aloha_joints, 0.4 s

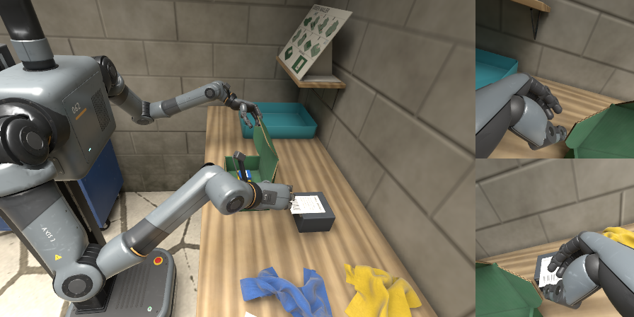R joints 13 22 -12 115 28 -59 65, 631 -133 189, 27 74 -61, 94 -34 1, 20, tips 16 28 123, 25 65 124, 6 65 124, -14 65 121. L joints 9 36 1 111 52 -56 53, 630 266 188, 27 -75 -61, -94 -35 1, 20, tips 16 -28 124, 25 -65 125, 6 -65 124, -14 -66 121. Torso joints 681. Base. Camera 444 -617 662, 11 80 -59, 99 -10 5
[0.150, 0.626, 0.023, 1.939, 0.907, -0.978, 0.928, 0.21, 0.016, -0.028, 0.124, 0.025, -0.065, 0.125, 0.006, -0.065, 0.124, -0.014, -0.066, 0.121, 0.225, 0.387, -0.211, 2.005, 0.492, -1.029, 1.132, 0.21, 0.016, 0.028, 0.123, 0.025, 0.065, 0.124, 0.006, 0.065, 0.124, -0.014, 0.065, 0.121, 0.681, 0.000, 0.000, 0.000]

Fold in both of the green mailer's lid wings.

[0.151, 0.625, 0.022, 1.941, 0.904, -0.980, 0.932, 0.21, 0.016, -0.028, 0.124, 0.025, -0.065, 0.125, 0.006, -0.065, 0.125, -0.015, -0.066, 0.121, 0.226, 0.385, -0.214, 2.001, 0.489, -1.027, 1.133, 0.21, 0.016, 0.028, 0.123, 0.025, 0.064, 0.124, 0.006, 0.065, 0.124, -0.014, 0.065, 0.121, 0.681, 0.000, 0.000, 0.000]
